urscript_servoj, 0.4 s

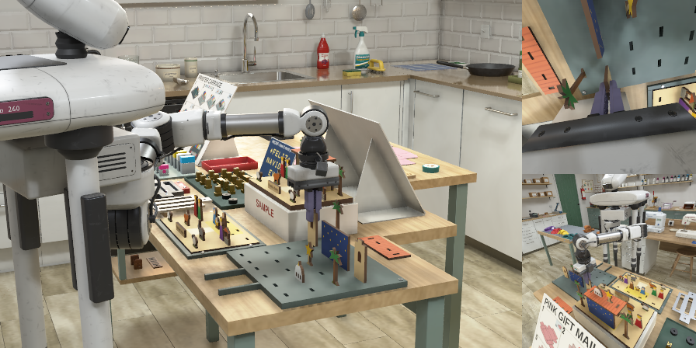R joints -56 104 87 94 76 92 66, 765 74 938, 0 0 -100, -97 25 0, 5. Torso joints 571. Base. Camera -355 -1253 1483, 57 78 -25, 81 -59 -1
servoj([-0.9833, 1.8111, 1.5142, 1.6454, 1.3277, 1.6106, 1.1491])
rq_move(243)
set_torso([0.571])
set_base([0.000, 0.000, 0.0000])

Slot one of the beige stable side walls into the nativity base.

servoj([-1.1087, 1.8619, 1.4465, 1.6867, 1.2608, 1.6606, 1.1038])
rq_move(254)
set_base([0.000, 0.000, 0.0002])
